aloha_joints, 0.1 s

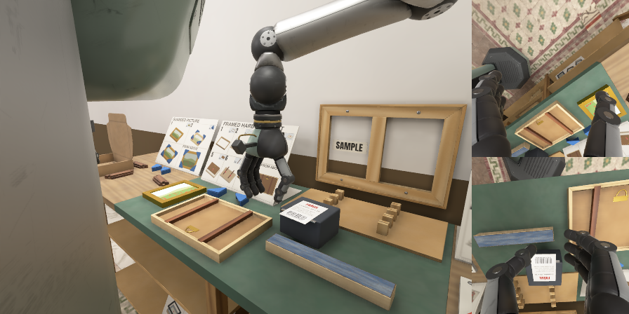R joints 91 64 -111 134 -75 -13 123, 345 -279 160, -1 1 -100, 81 59 0, 45, tips 0 -32 145, 23 31 146, 0 31 147, -23 30 146. L joints 97 33 -110 95 -74 3 -37, 548 185 191, 1 2 -100, 99 -15 1, 126, tips 0 84 140, 23 -82 142, 0 -83 142, -23 -82 142. Torso joints 860. Base. Camera -145 -124 368, 96 -17 -24, -18 -98 -2
[1.685, 0.572, -1.912, 1.658, -1.291, 0.051, -0.646, 1.00, 0.000, 0.084, 0.140, 0.023, -0.082, 0.142, 0.000, -0.083, 0.142, -0.023, -0.082, 0.142, 1.587, 1.118, -1.934, 2.347, -1.305, -0.229, 2.139, 0.36, 0.000, -0.032, 0.145, 0.023, 0.031, 0.146, 0.000, 0.031, 0.147, -0.023, 0.030, 0.146, 0.860, 0.000, 0.000, 0.000]

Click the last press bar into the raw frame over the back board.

[1.685, 0.571, -1.912, 1.655, -1.291, 0.052, -0.647, 1.00, 0.000, 0.083, 0.140, 0.023, -0.082, 0.142, 0.000, -0.082, 0.142, -0.023, -0.083, 0.142, 1.600, 1.159, -1.928, 2.382, -1.328, -0.217, 2.135, 0.40, 0.000, -0.035, 0.145, 0.023, 0.033, 0.146, 0.000, 0.033, 0.147, -0.023, 0.033, 0.146, 0.860, 0.000, 0.000, 0.000]
